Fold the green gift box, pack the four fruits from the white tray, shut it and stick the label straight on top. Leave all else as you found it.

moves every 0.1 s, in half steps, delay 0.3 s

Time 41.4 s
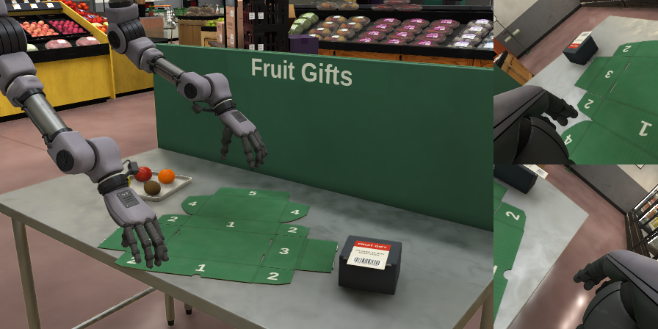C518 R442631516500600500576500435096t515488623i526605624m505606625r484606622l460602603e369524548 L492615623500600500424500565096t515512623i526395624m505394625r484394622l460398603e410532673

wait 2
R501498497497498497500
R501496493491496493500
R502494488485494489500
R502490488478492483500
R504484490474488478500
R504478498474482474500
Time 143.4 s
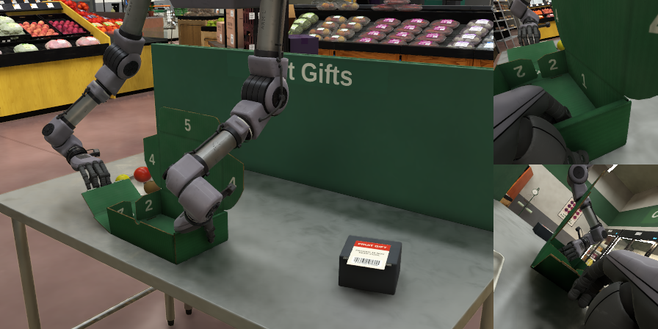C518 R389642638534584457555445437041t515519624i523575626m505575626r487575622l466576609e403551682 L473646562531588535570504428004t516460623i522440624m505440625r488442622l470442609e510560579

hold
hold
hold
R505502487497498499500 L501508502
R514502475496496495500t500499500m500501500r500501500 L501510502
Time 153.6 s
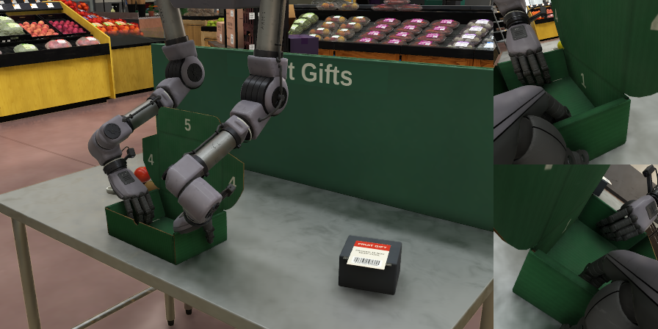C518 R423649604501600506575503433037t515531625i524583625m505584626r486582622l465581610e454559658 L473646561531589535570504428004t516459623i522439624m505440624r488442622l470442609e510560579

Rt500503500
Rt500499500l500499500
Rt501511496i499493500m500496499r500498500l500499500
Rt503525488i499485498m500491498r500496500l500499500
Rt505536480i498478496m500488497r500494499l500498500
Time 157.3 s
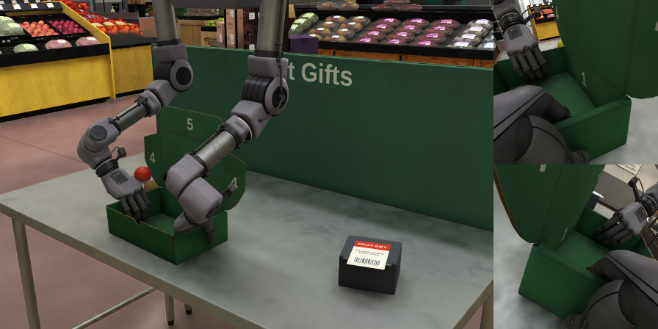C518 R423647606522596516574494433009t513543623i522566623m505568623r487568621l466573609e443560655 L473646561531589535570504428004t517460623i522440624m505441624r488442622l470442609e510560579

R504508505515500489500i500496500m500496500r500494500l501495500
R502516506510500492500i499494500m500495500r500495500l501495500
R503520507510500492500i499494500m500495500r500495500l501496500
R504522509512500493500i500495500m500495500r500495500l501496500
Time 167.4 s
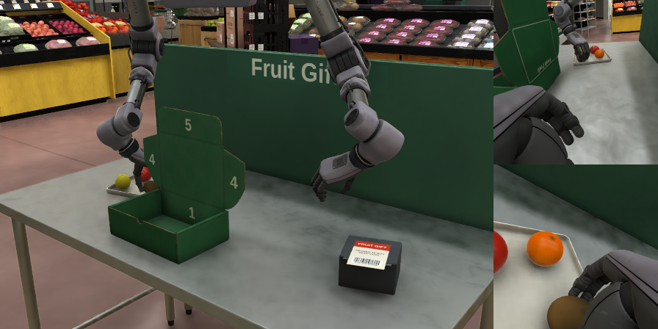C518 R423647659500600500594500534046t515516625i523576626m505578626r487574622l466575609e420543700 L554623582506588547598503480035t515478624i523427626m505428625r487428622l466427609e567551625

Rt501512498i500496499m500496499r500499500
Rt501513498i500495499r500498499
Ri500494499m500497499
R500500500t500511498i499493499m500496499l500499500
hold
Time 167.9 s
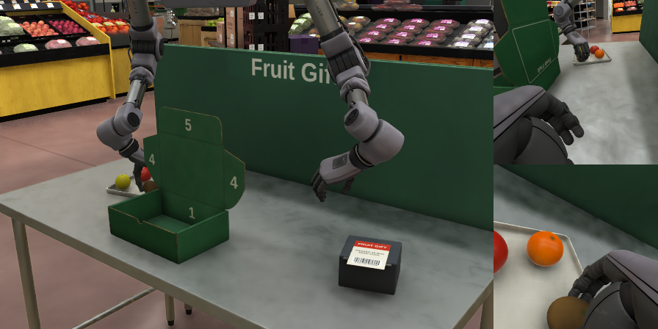C518 R422647659500600500594500534043t515517624i523575625m505577625r487572622l467571609e420543700 L554623582506588547598503480035t515478624i523427626m505428625r487428622l466427609e567551625

hold
R500462500
R499426498
R492406497
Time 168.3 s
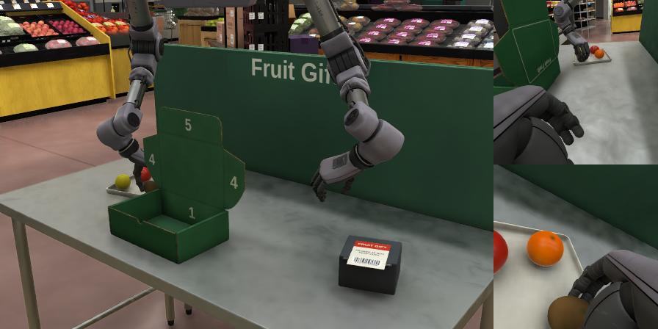C518 R422647659500600500594500533041t515518624i523574625m505576625r487572621l467570609e420543700 L554623582506588547598503480035t515478624i523427625m505428625r487428622l466427609e567551625

R482402482502504499500
R456422451502510495500
R431452422503516492500
R416470405504518490500
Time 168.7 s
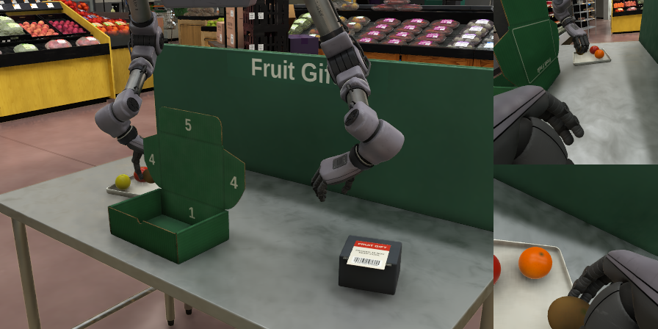C518 R421631658500600500594500533041t515519624i523573625m505576625r487572621l467570609e416535708 L554623583506588548598504480035t515478624i523427625m505428625r487428622l466427609e567551625

R411478400504518490500
R411482398504520490500
R416482396504522490500
R443486398506524489500
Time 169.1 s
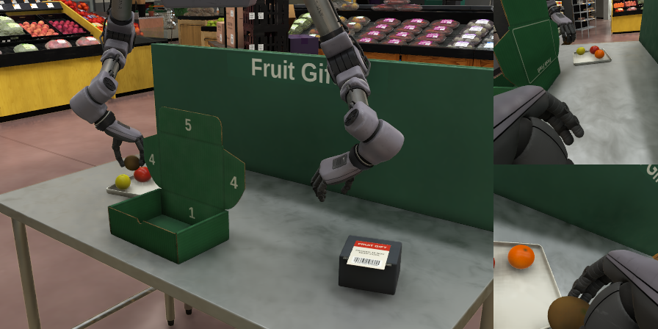C518 R407621642506600503597493522041t515519624i523573625m505576625r487572621l467570609e385535698 L554623582506588547598504480035t515478624i523427626m505428625r487428622l466427609e567551625

R478490405505526487500
R529496417507530484500
R565502428507532484500
R598506434507534484500
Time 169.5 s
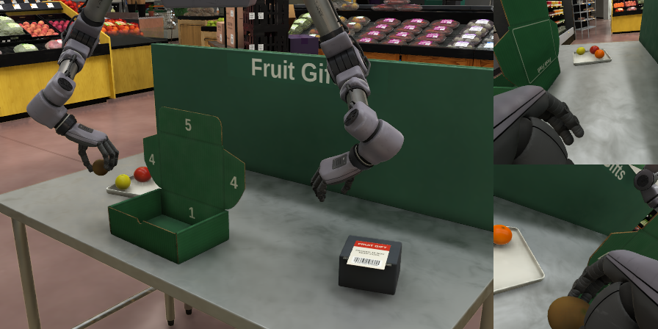C518 R393618620515599506599485505041t515519624i523573625m505576625r487572621l467570609e371538681 L554623582506588547598504480035t515478624i523427626m505428625r487428622l466427609e567551625

R613508443508534484500
R618508445508534484500
R621508446507534484500
R618508445507532484500
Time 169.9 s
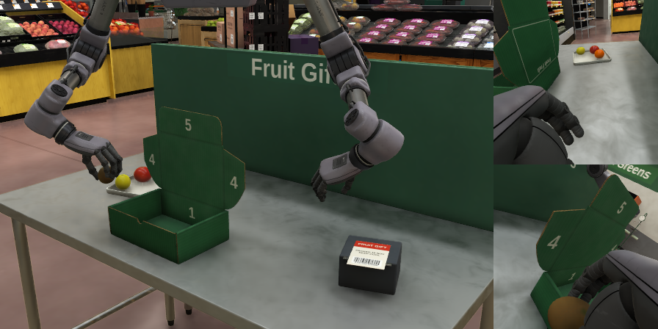C518 R409618604528596506594473480041t515519624i523573625m505576625r487572621l467570609e387550675 L554623582507588547598503480035t515478624i523427626m505428625r487428622l466427609e567551625

R615510448508532484500
R611516450507532484500
R600526454505530485500
R565550469503520490500
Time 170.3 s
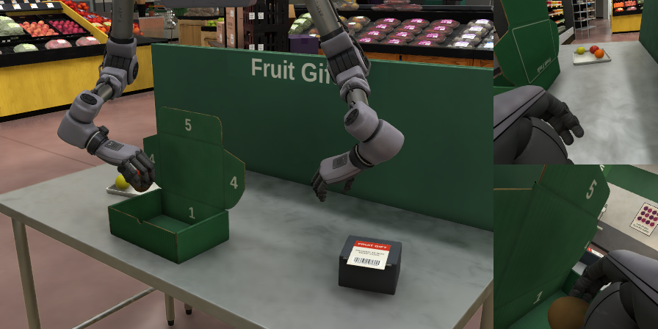C518 R435620592541591503582464456041t515519624i523573625m505576625r487572621l467570609e413557671 L554623583507588547598503480035t515478624i523427625m505428625r487428622l466427609e567551625

R533576484502510495500
R509586496
R502584499
R498564501
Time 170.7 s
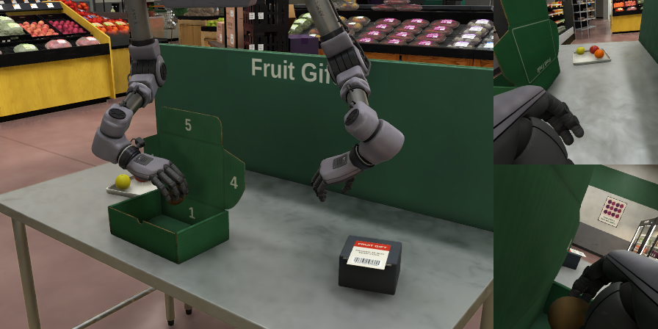C518 R454629584550587498569459440041t515519624i523573625m505576625r487572621l467570609e426559663 L554622582507588547598503480035t515478624i523427625m505428625r487428622l466427609e567551625

R496540502t501508500i500496500m500498500r500499500
R498520501t500503500i500499500m500499500
Rt500500499i500501500m500501500r500501500
R500500500t500499500l500501500
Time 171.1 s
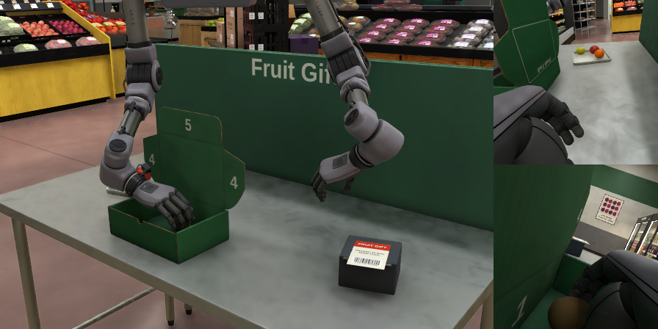C518 R455645583550586498568459440041t515518624i523573625m505576625r487572621l467570609e423560654 L554622582507588547598503480035t515478624i523427626m505428625r487428622l466427609e567551625

Ri500501500m500501500r500501500l500502500
Rt500499500i500501500m500501500r500501500
Rt500497500i500503500m500503500r500503500l499504500
Rt500494500i501507500m500505500r499508500l498507500
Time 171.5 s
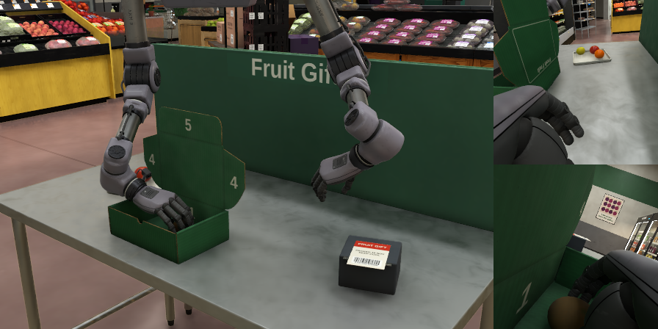C518 R455647583550587498569459440044t515517624i523575625m505577625r487573622l467571609e423560654 L554623583506588547598503480035t515478624i523427626m505428625r487428622l466427609e567551625

Rt500493500m500505500r499508500l498510500
Rt500493500m500502500
Rt499493500i500501500
Rr500501500
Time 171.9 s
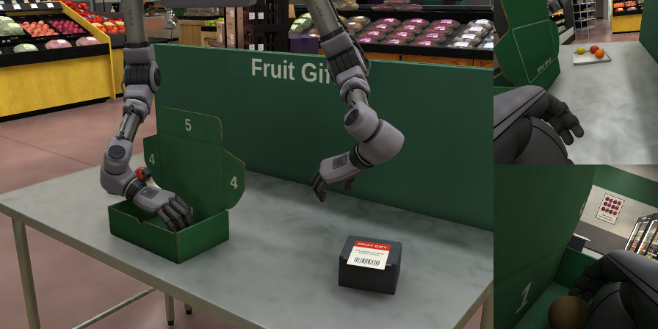C518 R455647583550587498569459440050t515515624i523580625m505581625r486578622l466577610e423560654 L554623582506588547598503480035t515478624i523427626m505428625r487428622l466427609e567551625

Rt499493500
hold
hold
R499466503t499493501
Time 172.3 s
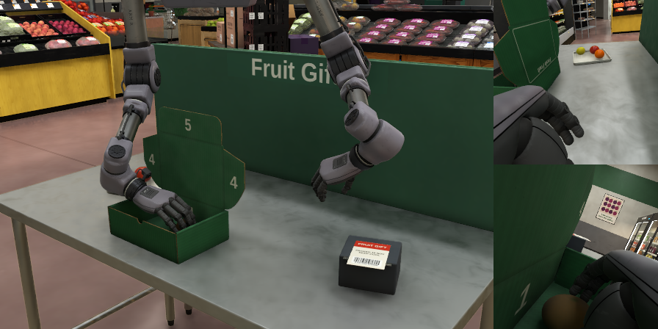C518 R455646583550587498569459440054t515513624i524582625m505582625r486582622l464583610e423560654 L554623582506588547598503480035t515478624i523427625m505428625r487428622l466427609e567551625

R499426503
R495404504500500500500t500501500
R484404509501496502500i500502500m500502500r500502500l500502500
R453426528504490505500
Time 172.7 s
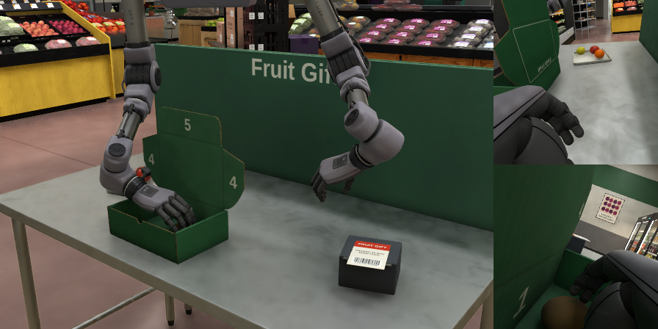C518 R454641583550587498569459440060t515507625i524582625m505582625r486582622l464583610e425560660 L554623582506588547598504480035t515478624i523427626m505428625r487428622l466427609e567551625

R418460549506482508500t500499500i500503500m500503500r500504500l499503500
R394486563508478510500
R387500566508476510500t500499500
R386504569509476511500t500497500i500503500m500503500r500503500l500502500
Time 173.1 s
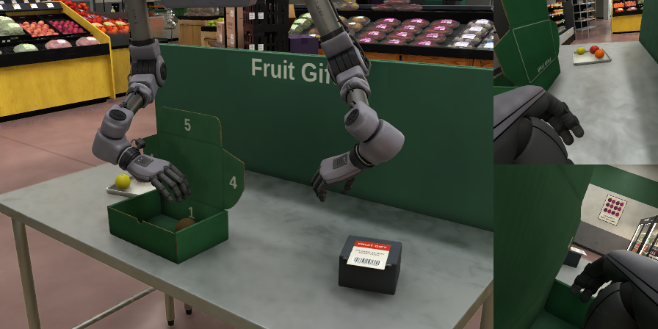C518 R448624588547588502573463443060t515509624i524584625m505584625r486584622l464585610e419558670 L555622582506588548598503480035t515478624i523427625m505428625r487428622l466427609e567551625

R388504574509476511500t500499500i500502500m500502500r500501500l500501500
R397506586510474513500t500497500i500504500m500504500r500503500l500502499
R407510599510472513500i500502500m500502500r500501500l500501500
R430512613510472513500t500497500i500502500m500502500r500502500l500502499
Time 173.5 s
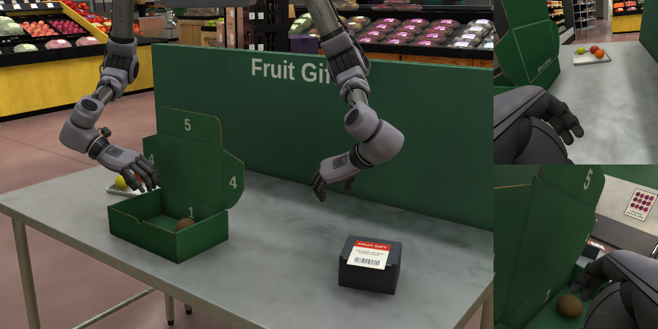C518 R423623603538591515585472455065t515507624i524587625m505587625r486588622l463588609e395552676 L554623582506588547598504480035t515478624i523427626m505428625r487428622l466427609e567551625

R451514624510474513500l500501500
R469516630510474513500m500501500l500501500
R479516634510474513500r500501500
R486514629509476511500
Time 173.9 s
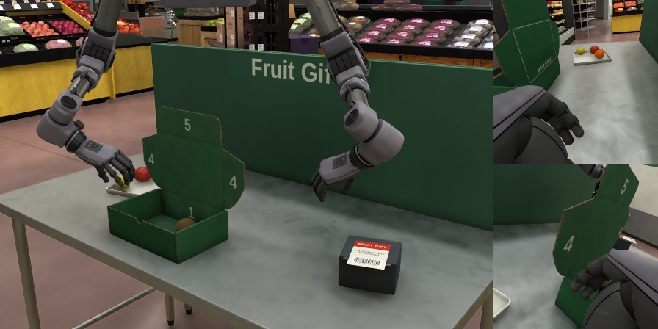C518 R404626626524593528595484472070t515504624i524589626m505589625r485589622l463589609e383543685 L554623582506588547598504480035t515478624i523427626m505428625r487428622l466427609e567551625

R486514629509476511500
R487514616507480512500
R489512595506484510500
R492506555504490505500
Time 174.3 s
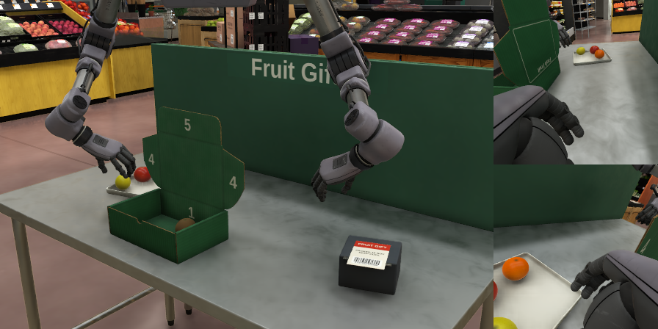C518 R399629655510592537599494489071t515503624i524590626m505590625r485590622l463590609e384535698 L554623583506588548598504480035t515478624i523427626m505428625r487428622l466427609e567551625

R497502519
R499500498
hold
hold
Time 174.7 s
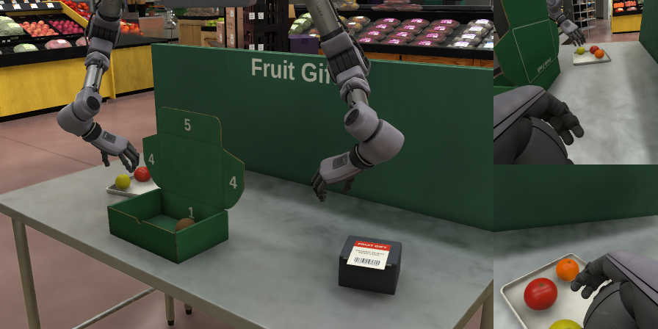C518 R397631672501591541600500499071t515503624i524590626m505590625r485590622l463590609e386531704 L554623583506588548598504480035t515478624i523427626m505428625r487428622l466427609e567551625

hold
R500534500t500501500m500499500r500499500l500499500
R500568500t500506500i500497500m500498500r501494500l501495501
R504574498t500503500m500497500r500497500l500498501
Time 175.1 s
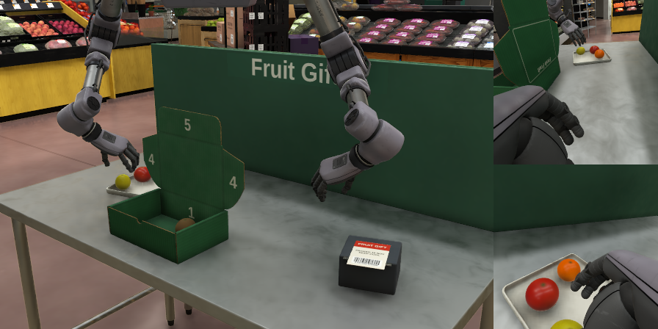C518 R397631672501591541600500499071t515503624i524590626m505590625r485590622l463590609e386531704 L554623582506588547598503480035t515478624i523427625m505428625r487428622l466427609e567551625

R500558500t500504500i500495500m500495500r500496500l501497500
R498534501t500503500i500499500m500499500
R500512500t500508500i500497500m500498500
Rt500501500i500499500
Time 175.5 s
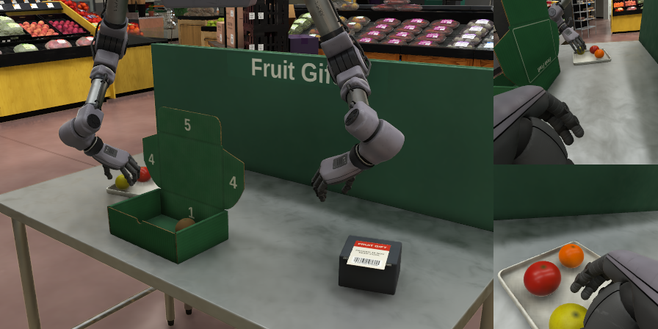C518 R397645672501591541600499499064t515507624i524586626m505587625r486586622l464586610e393541696 L554622582507588547598503480035t515478624i523427625m505428625r487428622l466427609e567551625

Rt500503500i500497500m500498500r500496500l501497500
R500498500t501507500i500495500m500496500r501494500l501494500
Rt501511499i500493500m500496500
Rt500510499i500493500m500495500r500495500l501496500
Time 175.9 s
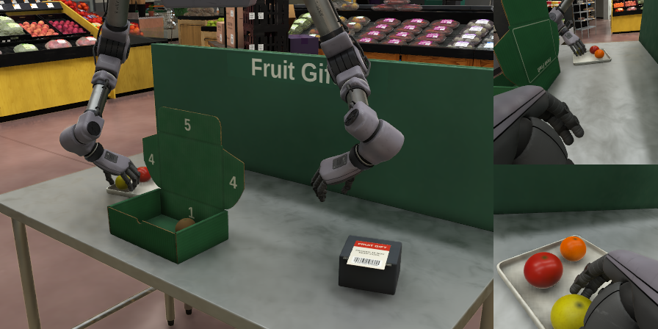C518 R397646672501591541600500499058t515511625i524584626m505585625r486584622l464584609e394542695 L554623583506588547598503480035t515478624i523427626m505428625r487428622l466427609e567551625

Rt500497500i500499500m500498500r500498500
Ri500497500m500496500r500496500l501496500
Ri500499500m500495500r500495500l501495500
Rm500495500r500495500l501495500
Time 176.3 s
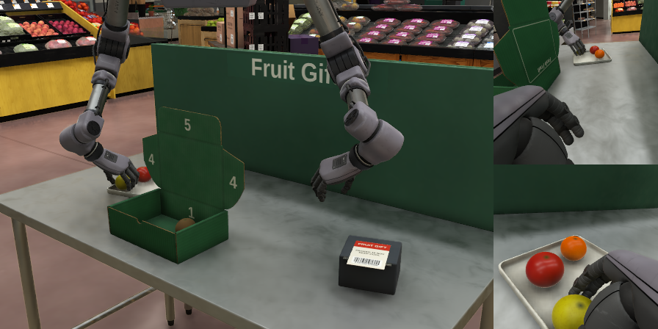C518 R397646672501591541600500499045t515518624i523577626m505580625r487577622l466578609e394542695 L554623583506588547598504480035t515478624i523427625m505428625r487428622l466427609e567551625

Ri500501500m500495500r500495500l501495500
Rm500495500r500495500l501495500
Rm500495500r500495500l501495500
Rt500505500i500497500m500500499r500499500l500501500
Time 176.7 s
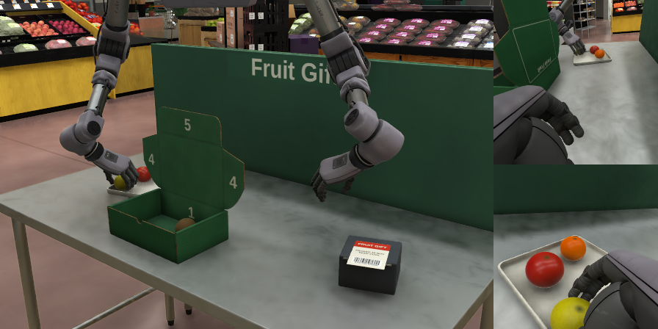C518 R397646672501591541600500499047t515513625i523576626m505574625r487572622l467571609e394542695 L554623582506588547598503480035t515478624i523427626m505428625r487428622l466427609e567551625

Rt500510499i500495499m500500499l500502500
Rt500514498i499493499m500498499
Rt500511498m500496499
Rt500511499i500494500m500492499r500497499l500498500
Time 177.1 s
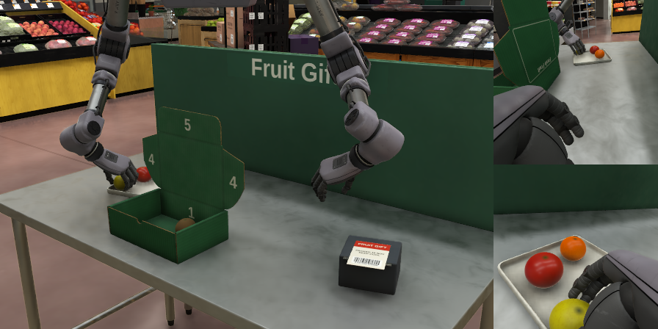C518 R397646672501591541600500499044t515515625i523574625m505574625r487569622l467570609e394542695 L554623582506588547598503480035t515478624i523427626m505428625r487428622l466427609e567551625

hold
Ri500495499
Rt500508499i500498499m500495499
R500494500r500499500
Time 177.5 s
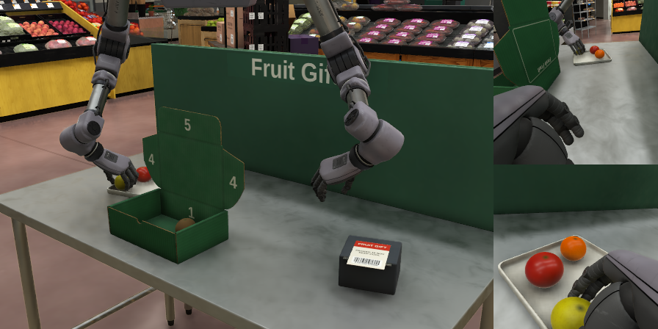C518 R397646672501591541600500499040t515517624i523572626m505573626r487568621l467569609e394542695 L554623582506588547598503480035t515478624i523427626m505428625r487428622l466427609e567551625

R500462500m500496499
R499428498
R500408489
R504406468497502497500t501510499i500497500m500495499r500498500
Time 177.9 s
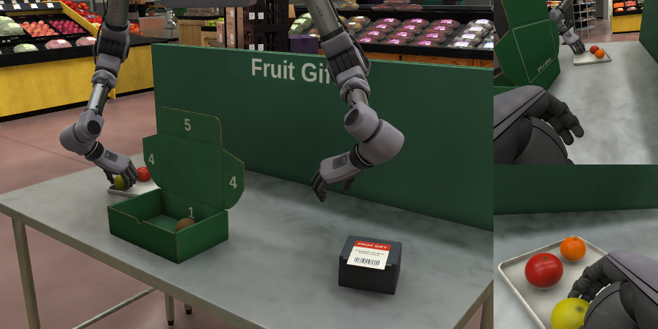C518 R397643672501591541600500499041t515516624i523572625m505573626r487568621l468568609e393540697 L554622582506588547598503480035t515478624i523427626m505428625r487428622l466427609e567551625

R514434429491506493500t501511498
R523462393487508488500t501512498i500496499m500494498
R527482372486508486500r500497499
R527488366485510485500
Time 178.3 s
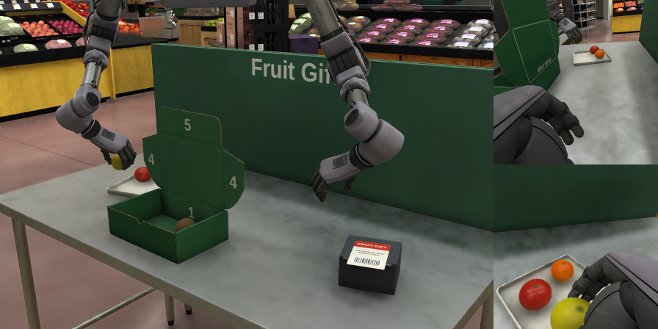C518 R398625664503593538600498497041t516517624i523572625m505573626r487568622l468568609e382530703 L554623583506588548598504480035t515478624i523427626m505428625r487428622l466427609e567551625

R529492365483510485500
R535492364484510487500
R547494362483510485500
R557496366481510486500t499510499i500498500m500495499r500499500
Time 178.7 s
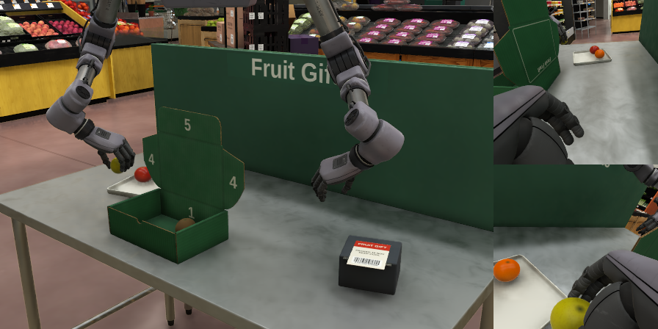C518 R404622635515595526599487492040t516517624i523571625m505573625r487567621l468568609e384541690 L554623583506588547598503480035t515478624i523427625m505428625r487428622l466427609e567551625

R569498374481512486500t499508499m500496499
R579500381483512485500
R582500389484510487500t500510499m500495499
R579502392482510488500t500511499i500497500
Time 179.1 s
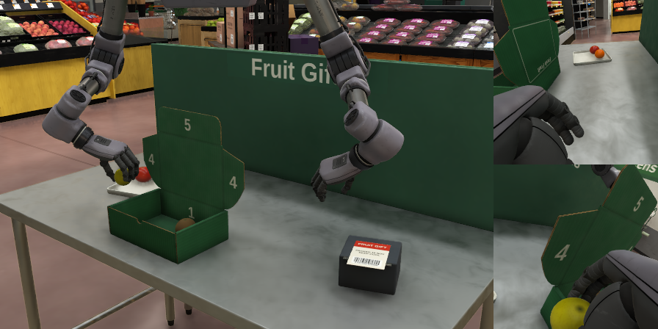C518 R417621606527596512596475486040t515517624i523572625m505573625r487568622l468568609e396554673 L554623583507588547598503480035t515478624i523427625m505428625r487428622l466427609e567551625

R578506396482510488500t500512498i500496499r500498499
R573516405485508489500m500494498
R552544433491506493500
R528572463494504496500
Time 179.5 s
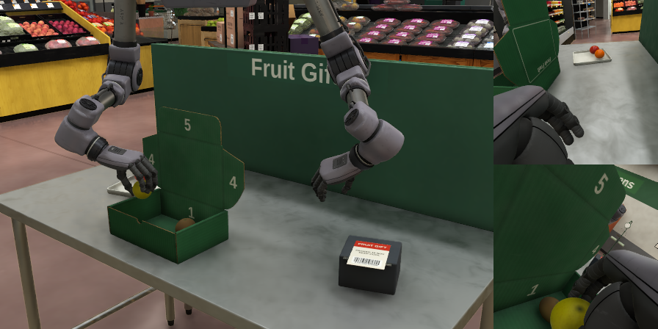C518 R435622581537593498592464483040t515517624i523572625m505573626r487568622l468568609e412560656 L554623583507588547598503480035t515478624i523427626m505428625r487428622l466427609e567551625

R510586487
R501588497
R498566501
R496546502t500509499i500498500m500496499r500499500
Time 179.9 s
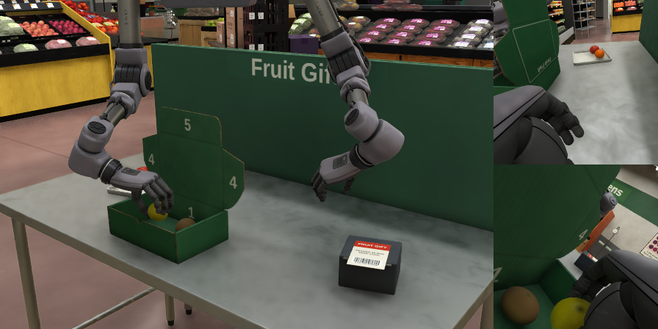C518 R443636571540591493590459482040t515517624i523571625m505573625r487567621l468568609e417560642 L554623583507588547598503480035t515478624i523427626m505428625r487428622l466427609e567551625

R499522503t500503500i500499500m500499500r500499500
Rt500499500i500501500m500501500r500501500
Rl500501500
Ri500501500m500501500r500501500l500502500
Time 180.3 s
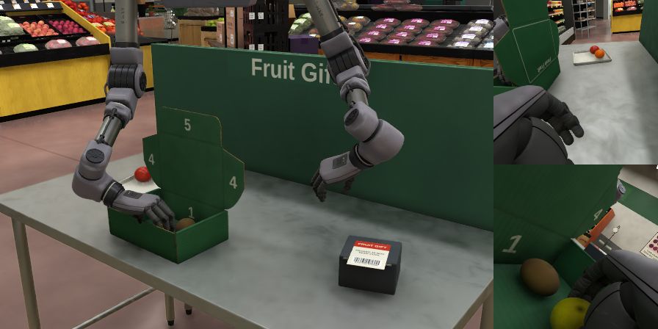C518 R443646571540591492590459482041t515516624i523572625m505573625r487568621l468568609e416560634 L554623582506588547598503480035t515478624i523427626m505428625r487428622l466427609e567551625

Rt500499500i500501500m500501500r500501500
Rt500497500i500503500m500503500r500503500l499504500
Rt500496500i500504500m500504500r500504500l499504500
Rt500495500m500503500
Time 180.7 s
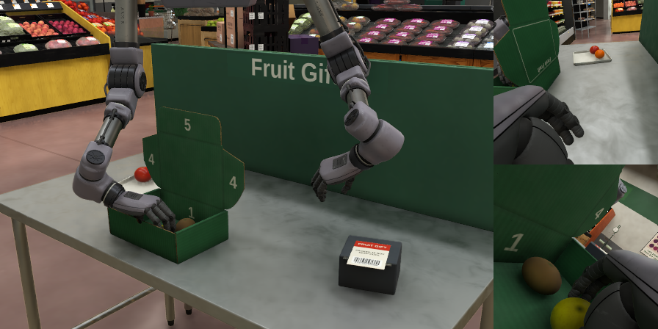C518 R443646571540591492590459482044t515514624i523573625m505575625r487569621l467570609e416560634 L554623582506588547598503480035t515478624i523427626m505428625r487428622l466427609e567551625

hold
Rt500495500
hold
hold
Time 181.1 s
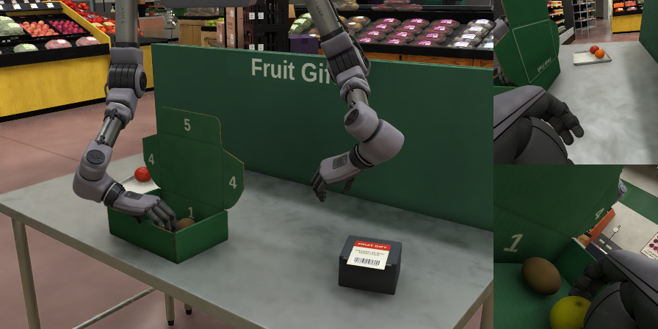C518 R443646571540591492590459482050t515512624i523577625m505579625r487573621l466573609e416560634 L554623582506588547598503480035t515478624i523427626m505428625r487428622l466427609e567551625

hold
R500468500
R498430501
R495408504t500502500i500501500m500501500r500503500l499503500
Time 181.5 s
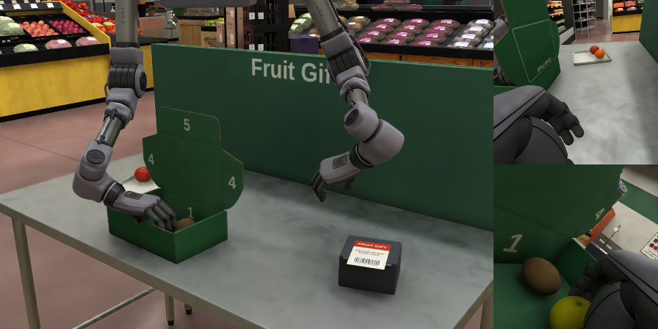C518 R443646571540591492590460482051t516511624i523577625m505579625r487573621l466573609e416560634 L554623582506588547598503480035t515478624i523427625m505428625r487428622l466427609e567551625

R489404509500498500500i500504500m500503500r499509500l498507500
R463424530500490500500l499507500
R434452555500484500500i500503500m500502500l499506500
R412474575500482500500t500499500i500504500m500503500r500504500l499504500
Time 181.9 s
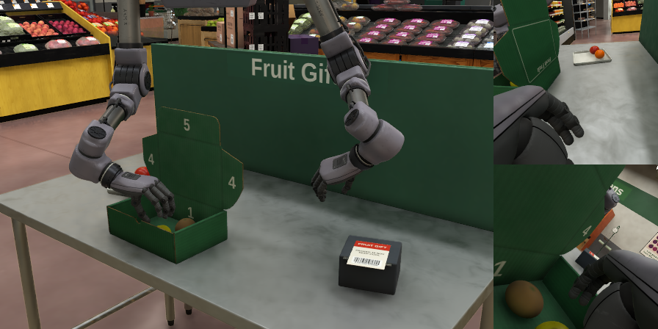C518 R442628572539592492590460483054t515510624i523578625m505580626r487577622l466577609e417561647 L554622582506588548598504480035t515478624i523427625m505428625r487428622l466427609e567551625

R404488583500480500500t499500500i500502500m500501500r500501500l500502500
R401494586501478502500t500497500i500504500m500504500r500504500l499504500
R401494586501476502500t500499500i500501500m500501500r500501500l500501500
R402494583501478502500t500496500i500504500m500504500r500504500l499503500
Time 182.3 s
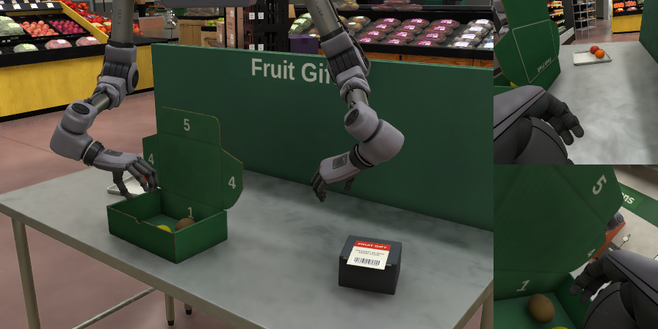C518 R425621587539592497592461495057t515510624i524583625m505583625r486583621l464583609e401558659 L554623583506588548598504480035t515478624i523427625m505428625r487428622l466427609e567551625

R401496586499478503500t500499500i500501500m500501500r500501500l500501500
R411496589499478503500t500496500i500504500m500504500r500504500l499503500
R425498596501476502500t500499500i500501500m500501500r500501500l500501500
R456504598501476502500t500496500i500504500m500504500r500504500l499503499
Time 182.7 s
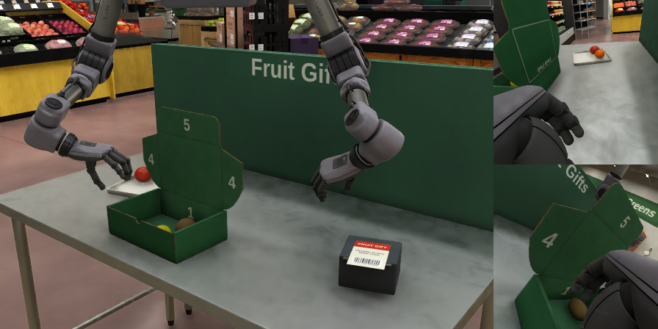C518 R404620606537593503592463510063t515508624i524586625m505586625r486586621l464587609e381550668 L554623582506588547598504480035t515478624i523427626m505428625r487428622l466427609e567551625

R490508601499476503500t500499500i500501500m500501500r500501500l500501500
R530512604500476504500t500496500i500504500m500504500r500504500l499503499
R558516608502476504500t500496500m500504500r500504500
R573520604501478502500i500503500r500503500
